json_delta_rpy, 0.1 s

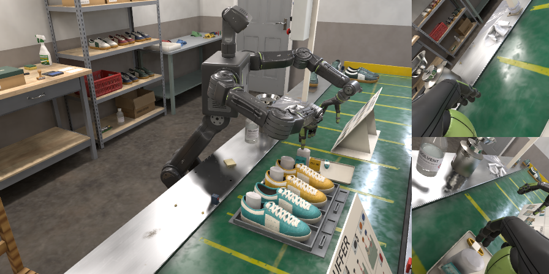R 389 -32 138, 0 1 -100, -6 100 1, 54, tips 15 12 124, 24 81 125, 6 81 125, -10 41 66, -21 39 60. L 517 306 142, -3 -2 -100, 76 -65 -1, 94, tips 15 7 124, 21 -101 126, 4 -101 125, -13 -102 121, -28 -99 105. Base. Camera 356 -1493 837, -26 87 -43, 96 28 -1

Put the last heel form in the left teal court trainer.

{"right": {"position": {"x": 2.8, "y": 2.7, "z": -11.3}, "rotation": {"roll": 0.1, "pitch": -0.2, "yaw": -0.3}}}
